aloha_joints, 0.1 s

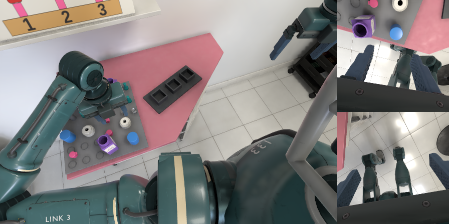R joints 129 38 -100 104 -57 97 -115, 392 -140 357, 0 0 -100, 0 -100 0, 110. L joints 104 98 -84 131 103 -107 57, 272 389 239, 0 -1 -100, 38 -93 1, 59. Torso joints 365. Base. Camera 54 235 705, 44 -2 -90, -4 -100 1
[1.824, 1.711, -1.459, 2.289, 1.802, -1.860, 1.000, 0.53, 2.244, 0.656, -1.739, 1.807, -0.998, 1.691, -2.001, 1.00, 0.365, 0.000, 0.000, 0.000]

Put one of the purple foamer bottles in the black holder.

[1.762, 1.870, -1.507, 2.280, 1.704, -1.791, 0.935, 0.53, 2.244, 0.656, -1.740, 1.807, -0.998, 1.692, -2.001, 1.00, 0.365, 0.000, 0.000, 0.000]
